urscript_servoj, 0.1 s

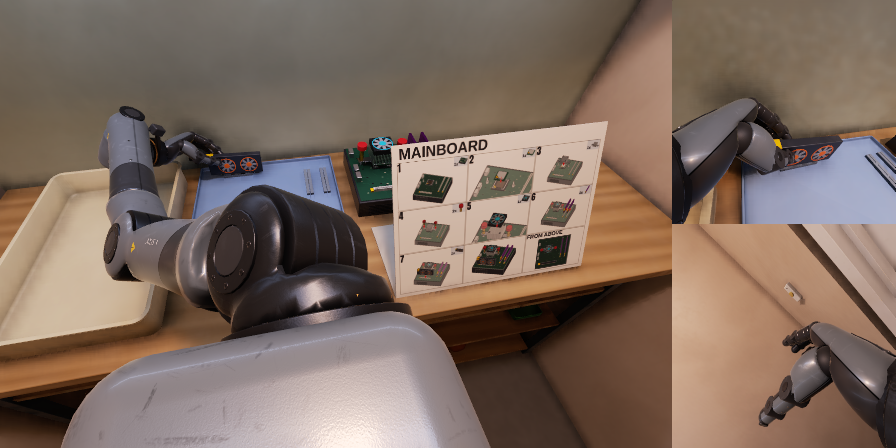R joints -3 30 35 138 -134 53 -93, 513 -295 404, 79 61 -4, 61 -79 8, 96, tips 17 -13 122, 29 106 123, 6 107 125, -18 107 121. L joints -46 33 90 55 97 -68 -7, -115 802 66, 76 -3 -65, -3 -100 1, 10, tips 17 -34 123, 25 -60 124, 6 -60 124, -13 -40 63. Torso joints 647. Head 79 49. Camera 65 77 578, 13 64 -76, 98 -19 0
servoj([-0.0562, 0.5280, 0.6129, 2.4046, -2.3461, 0.9227, -1.6318]) # right
rq_move(0) # right
set_thumb([0.017, -0.013, 0.122]) # right
set_index([0.029, 0.106, 0.123]) # right
set_middle([0.006, 0.107, 0.125]) # right
set_ring([-0.018, 0.107, 0.121]) # right
servoj([-0.8057, 0.5836, 1.5722, 0.9561, 1.6938, -1.1805, -0.1204]) # left
rq_move(229) # left
set_thumb([0.017, -0.034, 0.123]) # left
set_index([0.025, -0.060, 0.124]) # left
set_middle([0.006, -0.060, 0.124]) # left
set_ring([-0.013, -0.040, 0.063]) # left
set_torso([0.647])
set_head([1.3767, 0.8555])

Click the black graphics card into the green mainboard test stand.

servoj([-0.0576, 0.5280, 0.6139, 2.4023, -2.3434, 0.9203, -1.6340]) # right
servoj([-0.8350, 0.5462, 1.5731, 1.0784, 1.6877, -1.1793, -0.0300]) # left
rq_move(255) # left
set_thumb([0.022, -0.068, 0.106]) # left
set_index([0.024, -0.042, 0.116]) # left
set_middle([0.006, -0.041, 0.115]) # left
set_ring([-0.013, -0.040, 0.061]) # left
set_head([1.3738, 0.8556])
